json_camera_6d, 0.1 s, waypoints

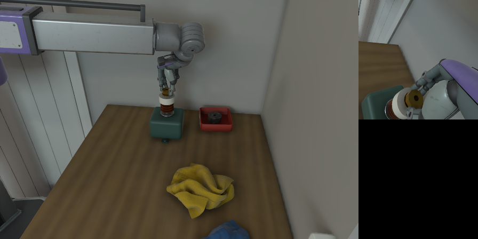R -42 -101 883, -2 83 56, -53 -49 70, 26, tips 14 25 122, 24 67 123, 6 66 123, -8 32 78, -18 32 70. Camera 1353, 1 -82 -57
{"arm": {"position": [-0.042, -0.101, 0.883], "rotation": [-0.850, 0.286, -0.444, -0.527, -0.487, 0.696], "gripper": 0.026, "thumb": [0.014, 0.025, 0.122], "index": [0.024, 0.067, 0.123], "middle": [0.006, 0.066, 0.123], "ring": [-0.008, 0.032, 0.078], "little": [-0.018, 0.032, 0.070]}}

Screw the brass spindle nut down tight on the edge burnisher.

{"arm": {"position": [-0.042, -0.101, 0.882], "rotation": [-0.961, 0.148, -0.232, -0.275, -0.546, 0.791], "gripper": 0.011, "thumb": [0.017, 0.036, 0.119], "index": [0.023, 0.063, 0.122], "middle": [0.006, 0.063, 0.123], "ring": [-0.008, 0.031, 0.074], "little": [-0.017, 0.032, 0.068]}}
